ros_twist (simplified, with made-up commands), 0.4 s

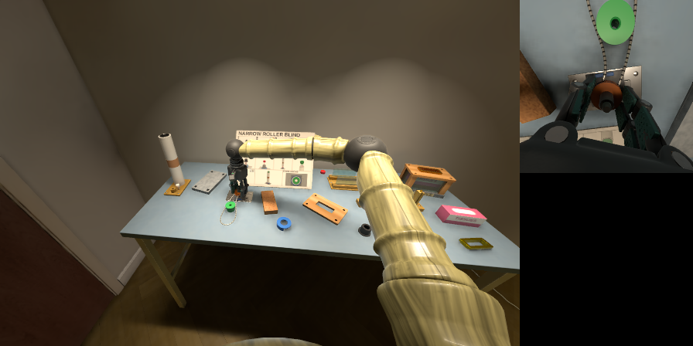R 827 -44 44, 0 0 -100, 66 75 0, 45. Head -11 34. Camera 137 -17 609, 81 -16 -56, -19 -98 0

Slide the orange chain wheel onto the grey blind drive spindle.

twist: {linear: {x: -0.002, y: 0.000, z: -0.007}, angular: {x: 0.00, y: 0.00, z: 0.00}}
gripper: {position: 0.039}
head: {pan: 0.00, tilt: 0.00}
